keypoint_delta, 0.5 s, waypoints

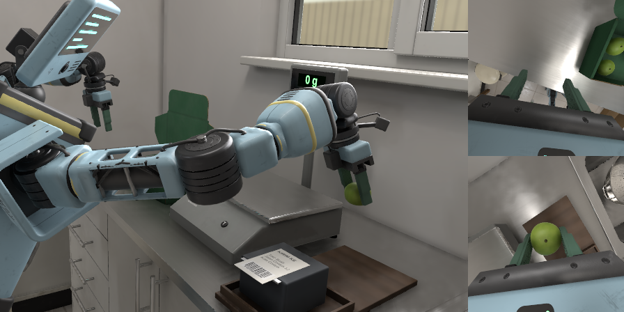R 277 294 868, 36 93 3, 28 -8 -96, 50. L -429 293 1456, 12 99 12, 69 0 -73, 69. Base. Camera 464, 1 25 97, 100 -5 0

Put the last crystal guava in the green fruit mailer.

R356488623471506502485510516 L500500500500500501500500501
